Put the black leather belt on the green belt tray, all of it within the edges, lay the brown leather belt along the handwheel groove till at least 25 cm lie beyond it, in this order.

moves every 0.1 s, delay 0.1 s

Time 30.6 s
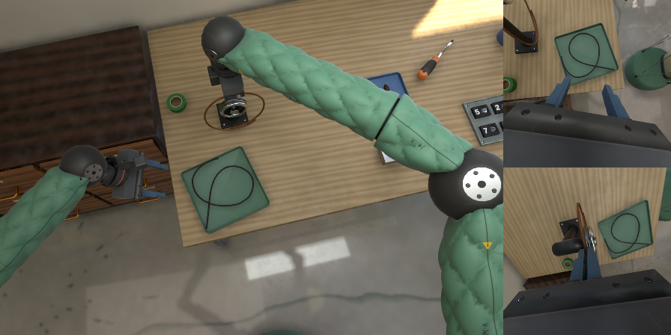C573 R485705360500600500522500403004e587640282 L441723309554584507493512401060e349663195

R508505499
R510505499
R511503500500501501500
R512501501500501503500
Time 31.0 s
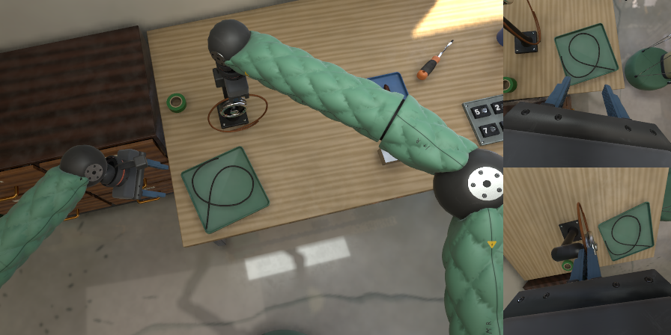C573 R488708360499600500522500403004e591642282 L441723309554584507493512401060e349663195

R512501501499500505500
R511502501499500507500
R511504501498500509500
R511505501497500512500
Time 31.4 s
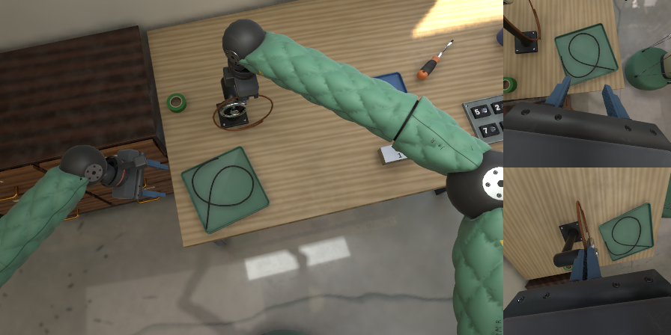C573 R492709361491600499522500402004e599645283 L441723309554584507493512401060e349663195

R510505501497500514500
R509506500497500515500
R508506500497500514500
R506504500498500511500
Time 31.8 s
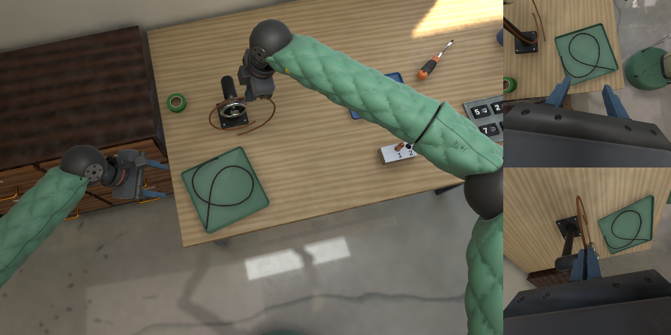C573 R496712362472596494522500402004e610654283 L441723309554584507493512401060e349663195

R504502500499500508500
R503499499499500505500
R502499498
R501498499500500500500
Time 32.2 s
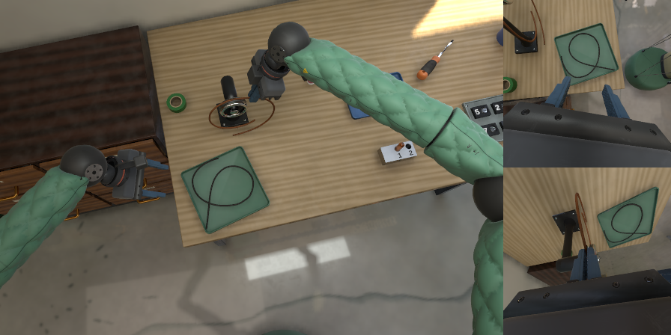C573 R497714362463592492522500402004e614657282 L441723309554584507493512401060e349663194

hold
hold
hold
hold
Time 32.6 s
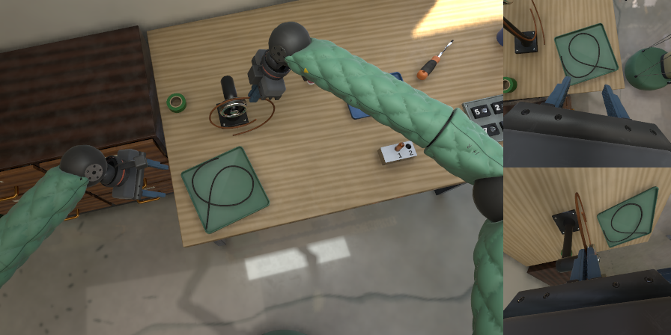C573 R497714362463593492522500402004e614657282 L441723309554584507493512401060e349663195

hold
hold
hold
hold
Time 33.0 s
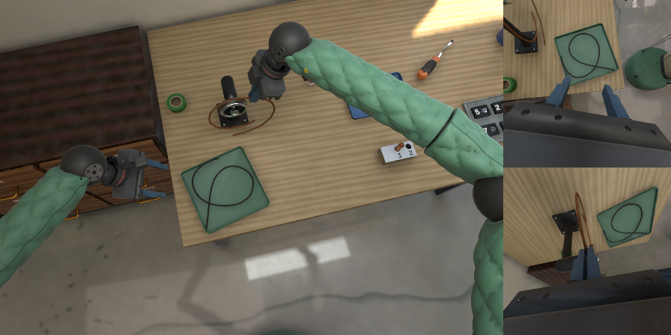C573 R497714362463593492522500402004e614657282 L441723309554584507493512401060e349663195

hold
hold
hold
R501498499500500500518
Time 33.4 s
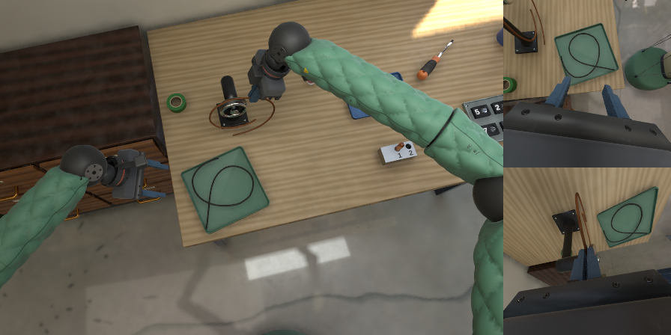C573 R497714362463593492522500402004e614657282 L441723309554584507493512401060e349663195

hold
hold
hold
R502498498
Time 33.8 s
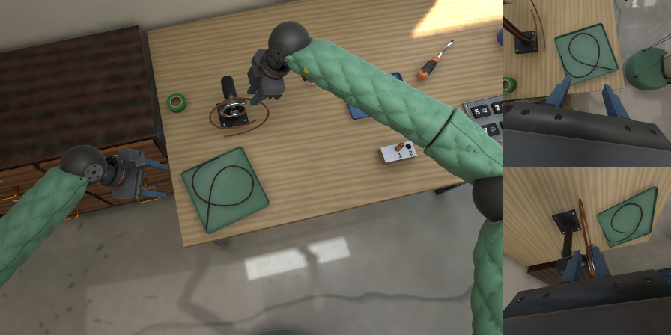C573 R497714362463593492522500402022e614657282 L441723309554584507493512401060e349663195

R503495499
R505489500
R508480500
R512471501500500500538e494490500
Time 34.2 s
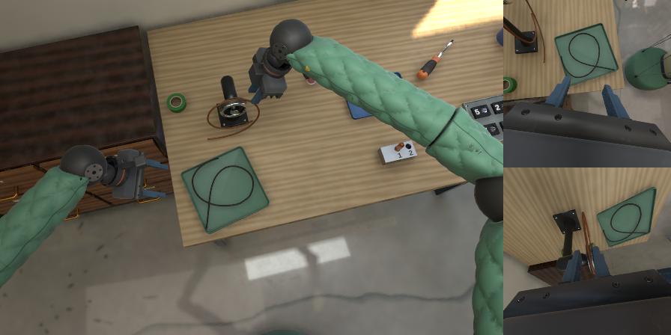C573 R499710363463593492522500402022e615655282 L441723309554584507493512401060e349663195

R516463502
R518457502
R519456502
R517460502
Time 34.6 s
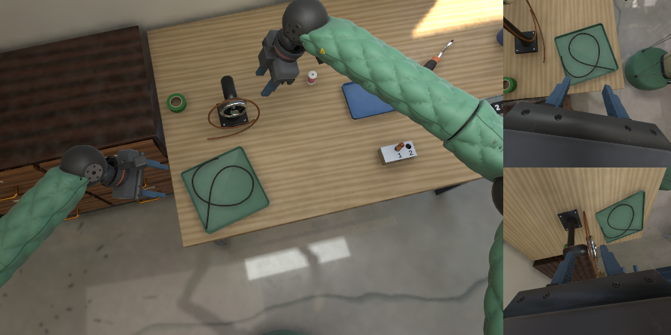C573 R505693364463593492522500402060e619647280 L441723309554584507493512401060e349663194

R513471502
R509480501
R504490500
R502496499
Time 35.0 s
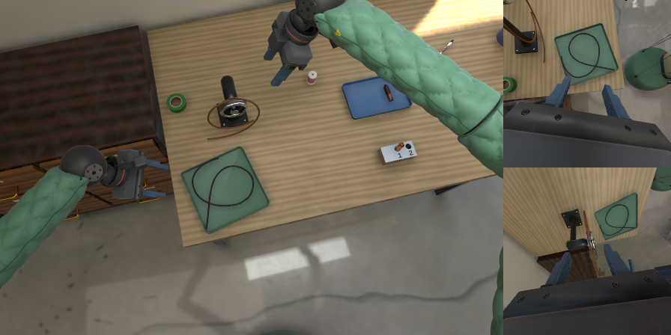C573 R509685365463593492522500402060e620644279 L441723309554584507493512401060e349663195

hold
hold
hold
hold
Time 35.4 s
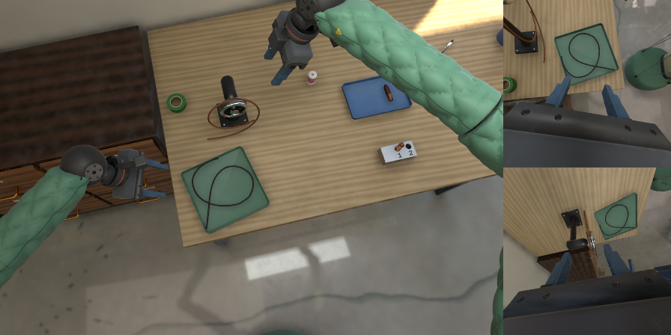C573 R509685365463593492522500402060e620644279 L441723309554584507493512401060e349663195

hold
hold
hold
hold
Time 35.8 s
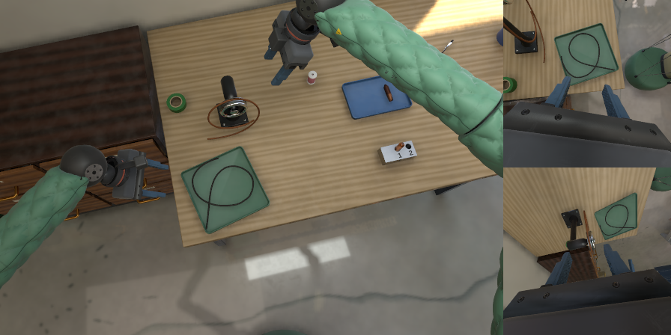C573 R509685365463593492522500402060e620644279 L441723309554584507493512401060e349663195

done
